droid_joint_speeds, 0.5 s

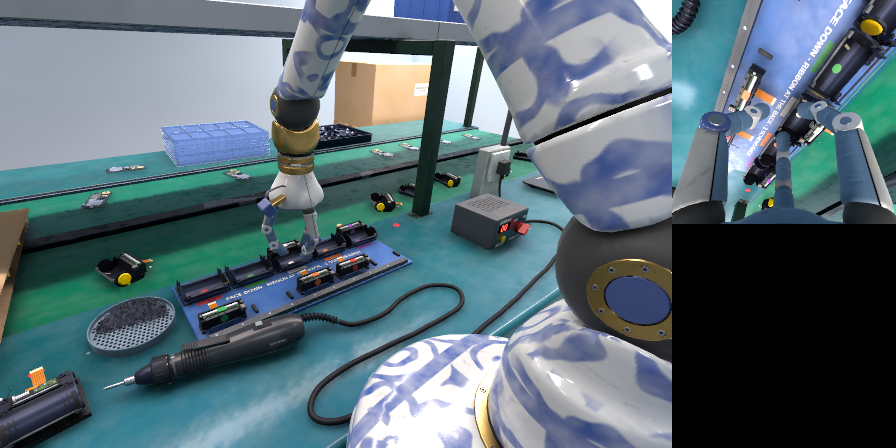R joints -1 35 -6 104 5 40 -4, 527 -29 67, 2 0 -100, 100 -5 2, 38, tips 0 -27 147, 23 13 148, -24 13 148. Torso joints 478. Base. Camera 41 283 399, 69 -57 -44, -63 -78 3

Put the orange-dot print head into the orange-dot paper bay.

[-0.03, -0.15, 0.00, 0.32, 0.00, -0.17, 0.01, 0.73, 0.000, 0.000, 0.000, 0.000, 0.000, 0.000, 0.000, 0.002, -0.002, 0.000, 0.000, 0.000, 0.000]
